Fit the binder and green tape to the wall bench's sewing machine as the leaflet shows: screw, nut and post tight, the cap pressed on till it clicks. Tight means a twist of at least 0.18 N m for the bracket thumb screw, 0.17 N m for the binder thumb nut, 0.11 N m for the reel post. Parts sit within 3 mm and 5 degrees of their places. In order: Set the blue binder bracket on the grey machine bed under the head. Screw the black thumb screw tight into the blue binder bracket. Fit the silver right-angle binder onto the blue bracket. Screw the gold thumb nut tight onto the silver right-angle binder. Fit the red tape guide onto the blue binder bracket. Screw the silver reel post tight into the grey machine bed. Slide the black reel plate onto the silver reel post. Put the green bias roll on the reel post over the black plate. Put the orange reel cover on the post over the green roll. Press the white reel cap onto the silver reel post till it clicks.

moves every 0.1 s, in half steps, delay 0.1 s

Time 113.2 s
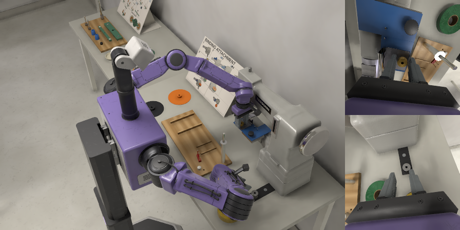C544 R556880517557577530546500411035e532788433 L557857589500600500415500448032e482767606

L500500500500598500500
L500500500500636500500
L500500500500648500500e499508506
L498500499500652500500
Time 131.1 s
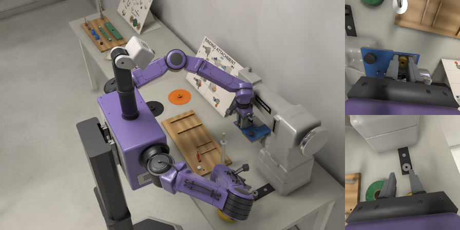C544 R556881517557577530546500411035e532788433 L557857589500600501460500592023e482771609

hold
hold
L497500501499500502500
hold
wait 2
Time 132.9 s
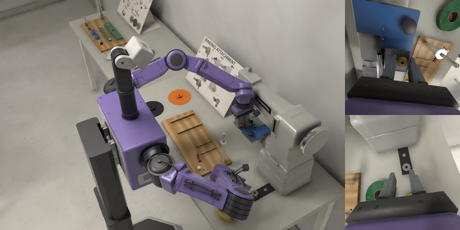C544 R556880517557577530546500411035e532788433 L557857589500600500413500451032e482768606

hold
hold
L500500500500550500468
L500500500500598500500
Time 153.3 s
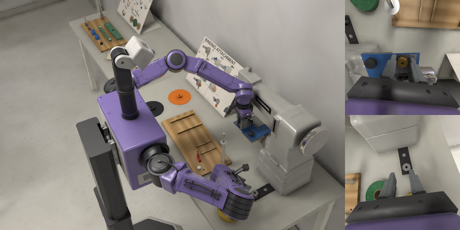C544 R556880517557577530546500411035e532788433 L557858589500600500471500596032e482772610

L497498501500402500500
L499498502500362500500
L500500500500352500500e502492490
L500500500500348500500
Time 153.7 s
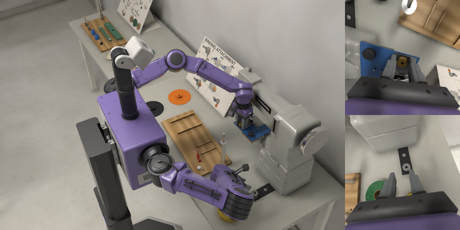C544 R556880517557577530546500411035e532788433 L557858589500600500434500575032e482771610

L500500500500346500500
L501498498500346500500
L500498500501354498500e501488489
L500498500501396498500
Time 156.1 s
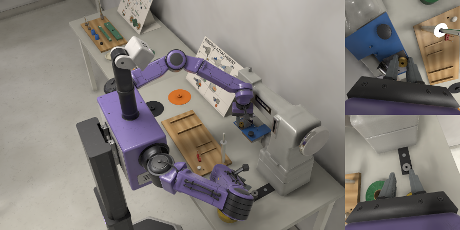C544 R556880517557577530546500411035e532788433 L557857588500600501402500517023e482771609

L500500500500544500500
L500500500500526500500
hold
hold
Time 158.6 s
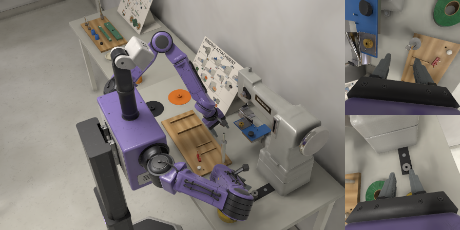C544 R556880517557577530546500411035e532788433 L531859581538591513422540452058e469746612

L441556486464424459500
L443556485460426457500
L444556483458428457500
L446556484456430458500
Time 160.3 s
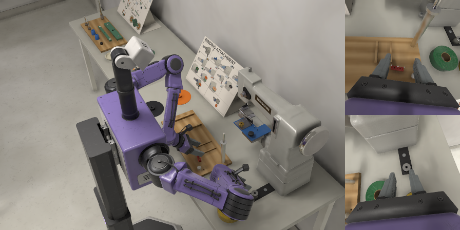C544 R556880517557577530546500411035e532788433 L507884575572567517524500403058e477787623

L493508510500476500500
L493510510501474498500
L496514509501476498500
L497518507500482500500
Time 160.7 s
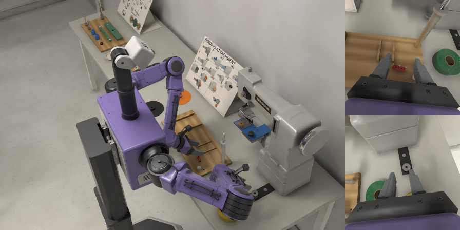C544 R556880517557577530546500411035e532788433 L506885576570567525534500406058e478789621

L497530505500488500500
L498536504
L499532502
hold
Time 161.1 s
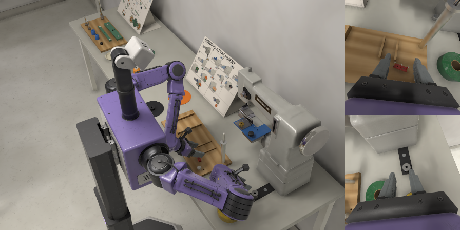C544 R556880517557577530546500411035e532788433 L506889577568567531542500409058e479794619

hold
hold
hold
L500500500500500500460
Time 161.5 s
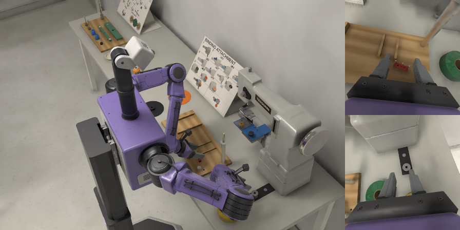C544 R556880517557577530546500411035e532788433 L506892577568567532542500409058e479796619

L500500500500500500460
L500500500500500500460
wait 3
L500476500
L504448502
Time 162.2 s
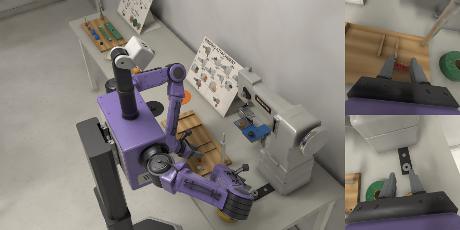C544 R556880517557577530546500411035e532788433 L506892577568567532542500409040e479796618

L518416508
L534398516500498500500
L553390523500496500500e467410542
L567390527
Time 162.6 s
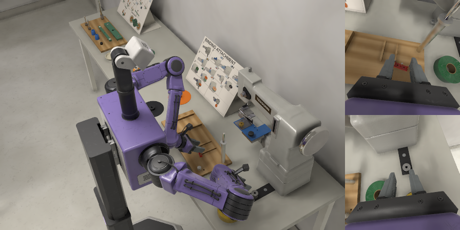C544 R556880517557577530546500411035e532788433 L508880578567567531542500409040e477787623

L575392528500496500500
L582396527500496500500
L588398525500494500500
L594404521
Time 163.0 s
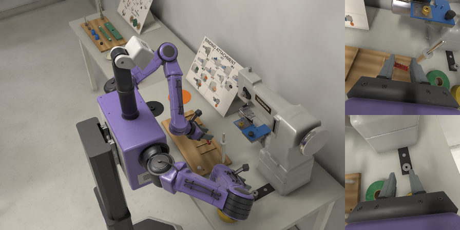C544 R556880517557577530546500411035e532788433 L520862583566567533544500410040e470774629

L599408515501496498500
L604414508501496498500
L610422500
L615430494
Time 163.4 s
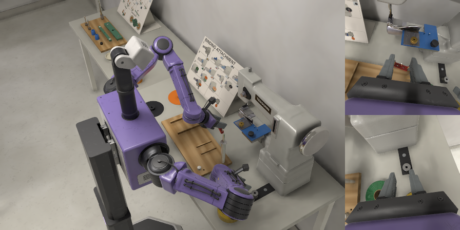C544 R556880517557577530546500411035e532788433 L536847585565567535547501412040e467768631

L620448487498498499500
L622468484498498499500
L611492483
L597510485501498498500
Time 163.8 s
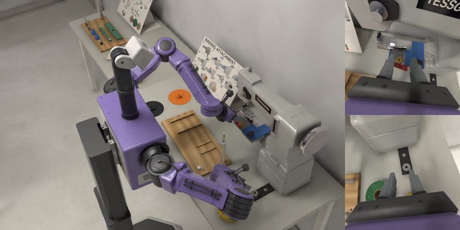C544 R556880517557577530546500411035e532788433 L556837584565567536548500413040e472767624

L574522488
L554524492
L530518496
hold
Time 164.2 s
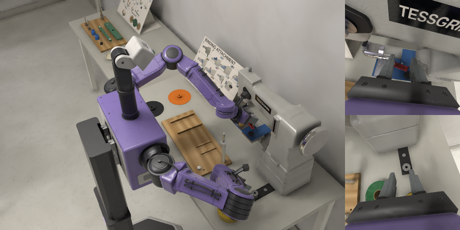C544 R556881517557577530546500411035e532788433 L570840582564567537549501413040e479773617

L503504499
hold
hold
L513502506499500502500
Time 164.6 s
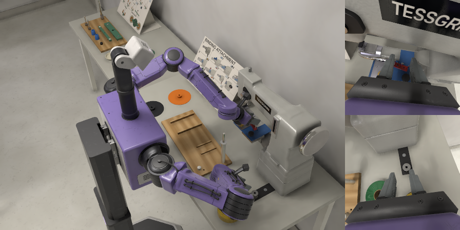C544 R556880517557577530546500411035e532788433 L572841581565567537549500413040e480774616

L525504514
L528510515
L523514513
L513512506
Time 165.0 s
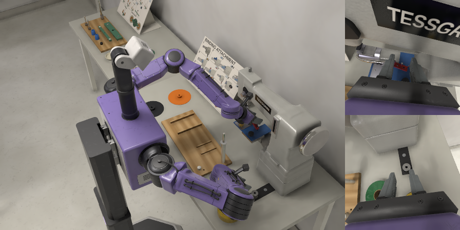C544 R556880517557577530546500411035e532788433 L575842583564567537549501413040e480775615

hold
hold
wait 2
L500502500
L500504500499498497500
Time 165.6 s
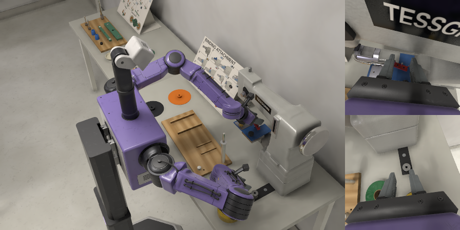C544 R556880517557577530546500411035e532788433 L576843584564567537549500413040e481777614

L500506500
L500508500
L500510500500500500500
L500510500
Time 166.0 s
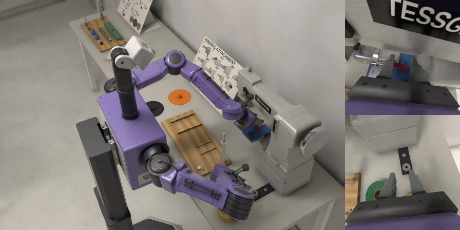C544 R556880517557577530546500411035e532788433 L576844584565567537550499413040e481777614

L499512502
L497514501
L500500500
hold
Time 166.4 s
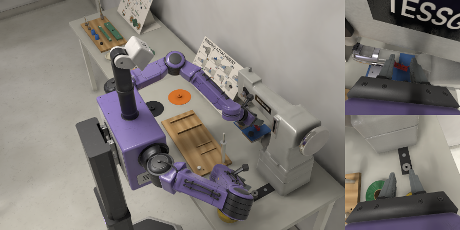C544 R555880517557577530546500411035e532788433 L576844584565566537550499413040e481778614

hold
hold
hold
hold
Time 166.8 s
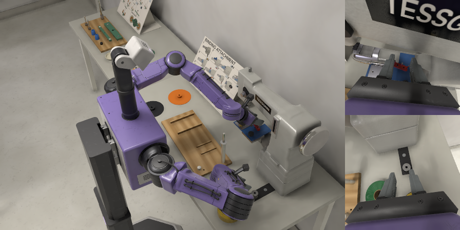C544 R556880517557577530546500411035e532788433 L576844584565567537550500413040e481778614

L499502502
L499504502
L499506502
L499510502
L499512502
L499516502
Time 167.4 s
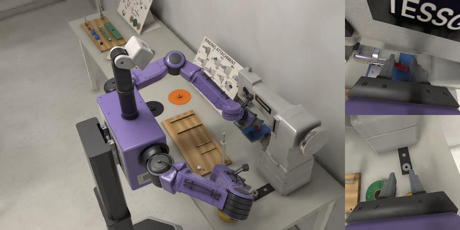C544 R555880517557577530546500411035e532788433 L576844584565566537550499413040e481778614

L499518502
L502502501500500500500
hold
hold
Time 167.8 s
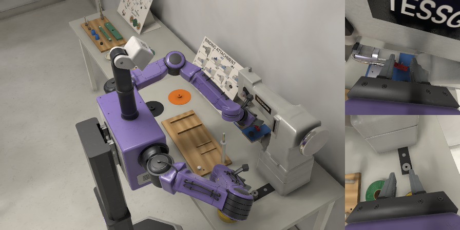C544 R555880516557577530546500411035e532788433 L576844583566566537550499413040e481778614

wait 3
L499504502
hold
L499506502
hold
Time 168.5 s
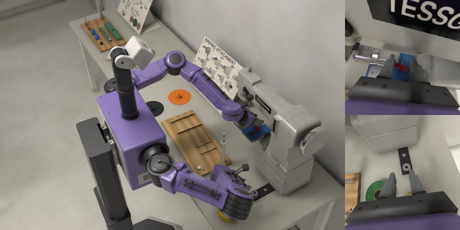C544 R556880517557577530546500411035e532788433 L577844584566566537550499413040e481778614

hold
L499508502
hold
L501508503
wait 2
L502508501
L501508498
L498508499
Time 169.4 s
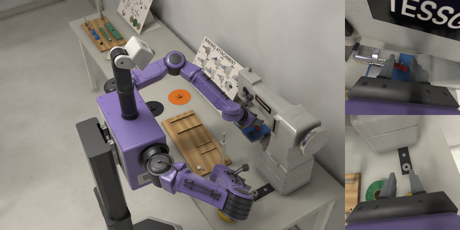C544 R555880517557577530546500411035e532788433 L577845584566565537550499413040e481778614

hold
L496508500
L495508502
hold
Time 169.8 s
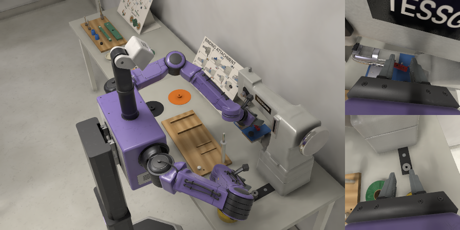C544 R556880517557577530546500411035e532788433 L577845584566565537550499413040e481778614

L498506504
L500508504
L501508507
L503508508
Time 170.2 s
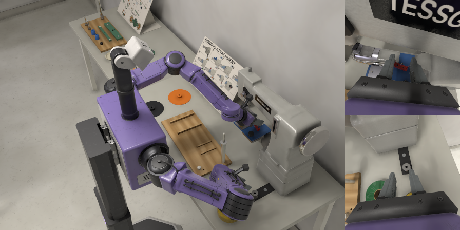C544 R555880517557577530546500411035e532788433 L576844584566565537550499413040e481778615

L504508506
L505508504
L505508503
hold
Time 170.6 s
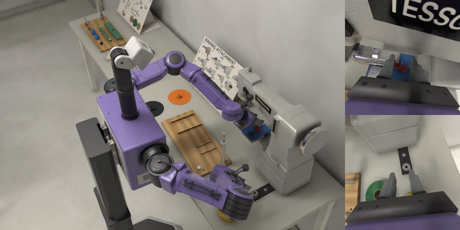C544 R555880516557577530546500411035e532788433 L577845584566566537550499413040e481778615

L500508500
hold
hold
hold
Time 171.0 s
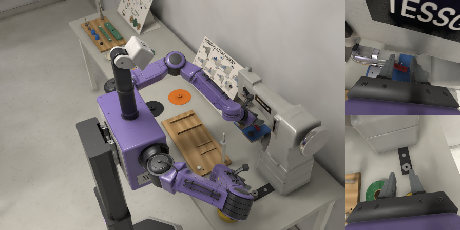C544 R555880517557577530546500411035e532788433 L577845584566565537550499413040e481778614

L499506502
hold
L500508500
L497508497
L496508494
hold
L496508494
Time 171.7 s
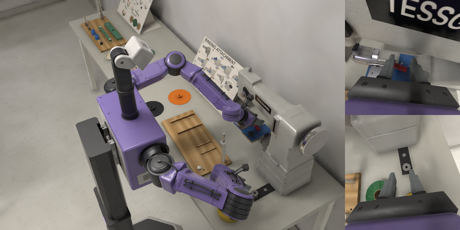C544 R555880517557577530546500411035e532788433 L577845584566565538550500413040e481778614

L494508493
hold
L495506496
L496506498
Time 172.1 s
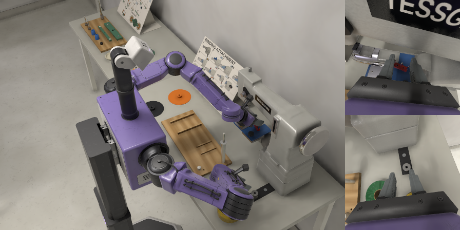C544 R555880517557577530546500411035e532788433 L576845583566565538550500413040e481778614

L497508501
hold
L498508504
L497506505
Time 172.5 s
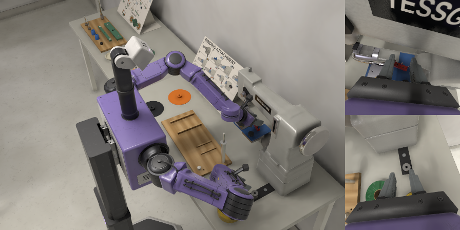C544 R555880517557577530546500411035e532788433 L576845583566565537550500413039e481778614

L499508506
L500508509
L501508512
hold
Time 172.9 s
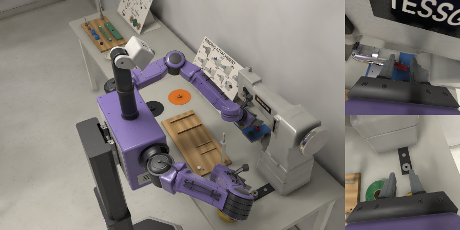C544 R555880516557577530546500411035e532788433 L576845583566565537549499413039e481778615

L503508512
L506508511
L506508511
hold
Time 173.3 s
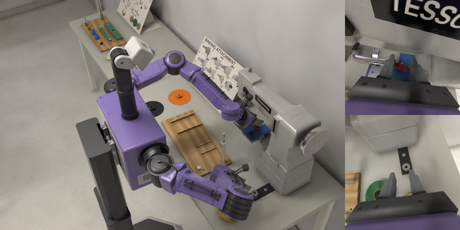C544 R555880516557577530546500411035e532788433 L576845584566566536549498413040e481778615

L504508511
hold
L501508507
hold
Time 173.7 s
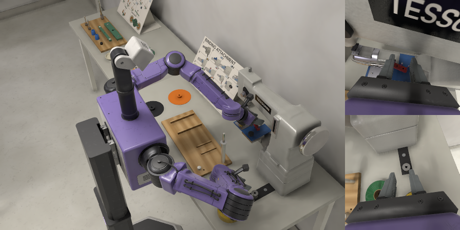C544 R555880516557577530546500411035e532788433 L577845584566566536549498413039e481779615

hold
L500508504
L500508504501500503500
hold
L499508502
L501508503
L502508501
L501508498
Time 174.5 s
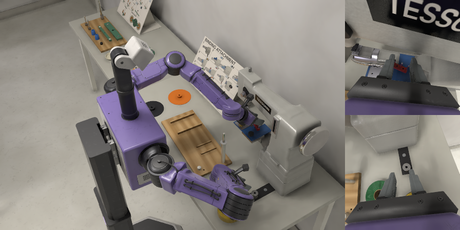C544 R555880517557577530546500411035e532788433 L577845584566566536549499413039e481779615

L500508496
L501508494
L501508494
L500508496499502502500
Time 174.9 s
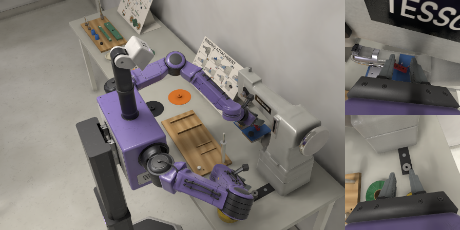C544 R555880517557577530546500411035e532788433 L577845584566565537550500413039e481778614

L498508499
L498506499497500501500
hold
L499508502
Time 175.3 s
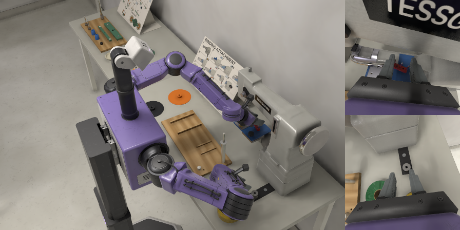C544 R555880517557577530546500411035e532788433 L577845584566565537549500413039e481778614

L498508499499498502500
L497508497
L496506494
L494508493
L495508491
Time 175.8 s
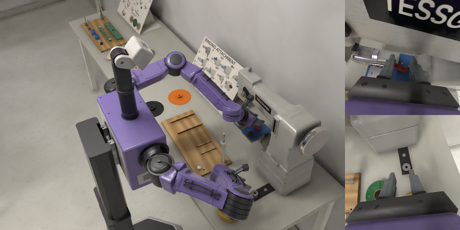C544 R555880517557577530546500411035e532788433 L577845584566565538550500413039e482778613

L494508493
L494506493
L494506493
L498508495
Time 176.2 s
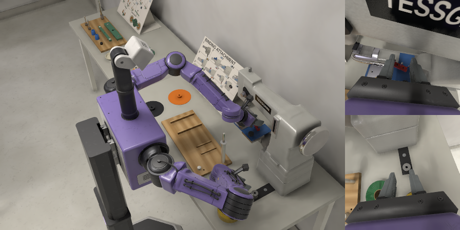C544 R555880517557577530546500411035e532788433 L576845583566565538550500414039e482778613

hold
L497506497
hold
L496508498
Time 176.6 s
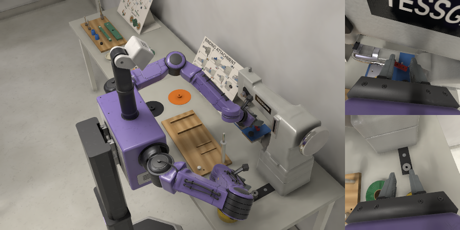C544 R555880517557577530546500411035e532788433 L576845583566565538550500414039e482778613

L497508501
L499508502
L498506504
L499506506
